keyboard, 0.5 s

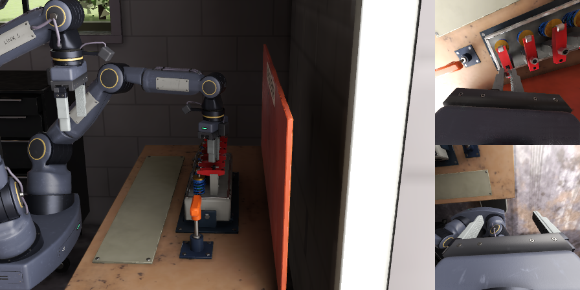R -322 301 1104, 0 100 0, -4 0 -100, 110. L -15 529 1476, 0 100 0, 45 0 89, 14. Base. Camera 738, 0 32 95, 100 1 0

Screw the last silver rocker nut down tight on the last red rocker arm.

L> d1 f7 w1 x14
